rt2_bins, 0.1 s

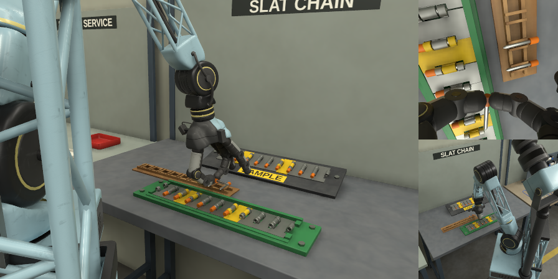R 404 -378 63, 3 -20 -98, 52 -83 19, 2, tips 0 -14 157, 30 99 175, 0 11 160, -30 98 175. Camera -375 -205 394, 95 -19 -26, -19 -98 2

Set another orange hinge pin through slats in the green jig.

0 123 128 128 128 127 145 255 128 128 128 128 128 128 128 128 128 128 128 128
